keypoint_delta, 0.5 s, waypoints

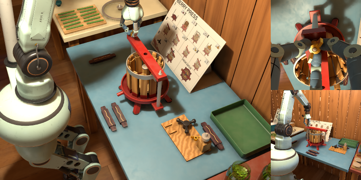R -19 862 1147, 0 100 0, 97 0 -22, 12, tips 0 -17 146, 13 5 146, -10 6 146. Base. Camera 1136, -1 73 68, 100 1 0

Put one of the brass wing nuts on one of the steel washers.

R498504500528500511471500486t500511494i486492492m507493495 B500500500
